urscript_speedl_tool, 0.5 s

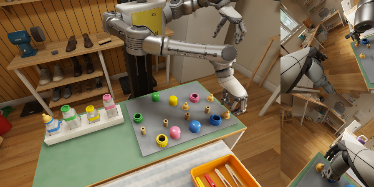R 352 498 431, 0 100 0, 43 0 -90, 40, tips 14 23 134, 26 79 135, 7 79 135, -11 43 71. L 415 318 739, 0 100 0, -67 0 74, 104, tips 9 10 133, 25 -112 135, 7 -113 135, -11 -113 131. Base. Camera 1413, -6 66 74, 100 9 0

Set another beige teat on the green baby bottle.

speedl(in_tool([-0.003, 0.002, 0.032, 0.00, 0.00, 0.00]), a=5) # right
rq_move(167) # right
set_thumb([0.001, 0.006, 0.000]) # right
set_index([0.000, -0.008, 0.000]) # right
set_middle([0.000, -0.006, 0.000]) # right
set_ring([0.000, 0.000, 0.000]) # right
speedl(in_tool([0.000, 0.000, 0.000, 0.00, 0.00, 0.00]), a=5) # left
rq_move(0) # left
set_thumb([0.000, 0.000, 0.000]) # left
set_index([0.000, 0.000, 0.000]) # left
set_middle([0.000, 0.000, 0.000]) # left
set_ring([0.000, 0.000, 0.000]) # left
set_base([0.000, 0.000, 0.000])
